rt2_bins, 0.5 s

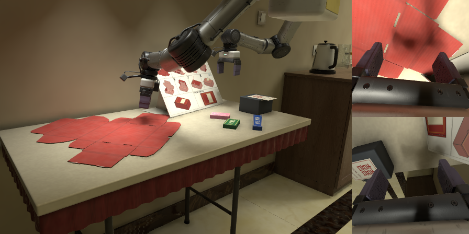R 365 -150 183, 0 0 -100, 97 -26 0, 94. L 509 315 82, 9 13 -99, 61 -79 -4, 94. Base. Camera -270 1158 338, 57 -78 -27, -80 -59 1

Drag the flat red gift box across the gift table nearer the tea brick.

0 128 128 128 128 128 128 0 187 161 114 135 129 71 1 128 128 128
